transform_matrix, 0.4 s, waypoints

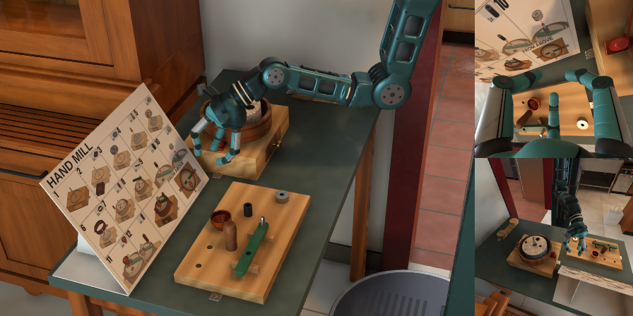R 513 208 936, 35 17 -92, -71 -59 -39, 45, tips 0 -31 153, 27 15 152, -27 15 153. Base. Camera -48 1331 1785, 33 -75 -57, -93 -36 -6
matrix: 0.607 -0.711 0.354 0.513 -0.790 -0.588 0.175 0.208 0.084 -0.386 -0.919 0.936; gripper: 0.045; thumb: 0.000 -0.031 0.153; index: 0.027 0.015 0.152; middle: -0.027 0.015 0.153
base: 0.000 0.000 0.000

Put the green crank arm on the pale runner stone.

matrix: 0.607 -0.708 0.361 0.507 -0.790 -0.588 0.175 0.207 0.089 -0.391 -0.916 0.939
base: -0.065 0.000 -0.006
